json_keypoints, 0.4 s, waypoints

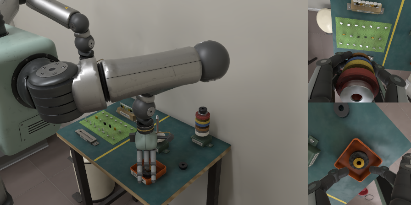R 380 -170 804, 0 -1 -100, -75 -66 1, 42, tips 0 -32 130, 23 99 132, 0 28 131, -23 103 129. L 435 207 939, -1 0 -100, 0 -100 0, 51, tips 0 33 145, 23 -26 146, 0 -36 147, -23 -27 146. Base. Camera -189 -775 1530, 62 61 -50, 68 -73 -5
{"right": {"points": [380.4, -168.6, 923.7, 403.4, -149.5, 803.3, 356.6, -190.7, 804.0], "thumb": [0.0, -31.9, 129.5], "index": [23.0, 99.0, 132.4], "middle": [0.0, 28.2, 130.6], "ring": [-23.0, 102.8, 129.0]}, "left": {"points": [436.5, 207.0, 1058.8, 435.3, 171.9, 938.7, 435.4, 243.0, 938.9], "thumb": [0.0, 32.9, 144.6], "index": [23.0, -25.7, 146.1], "middle": [0.0, -35.9, 146.6], "ring": [-23.0, -26.8, 146.1]}, "base": [0.0, 0.0, 0.000]}

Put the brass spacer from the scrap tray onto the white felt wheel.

{"right": {"points": [380.1, -167.6, 920.7, 402.3, -149.3, 800.3, 357.0, -189.3, 801.1], "thumb": [0.0, -30.1, 129.2], "index": [23.0, 102.1, 129.3], "middle": [0.0, 27.4, 130.6], "ring": [-23.0, 102.2, 128.7]}, "left": {"points": [436.6, 207.3, 1059.3, 435.4, 179.3, 939.2, 435.5, 235.9, 939.4], "thumb": [0.0, 3.4, 135.1], "index": [23.0, -12.6, 142.0], "middle": [0.0, -15.1, 142.4], "ring": [-23.0, -12.3, 142.1]}}
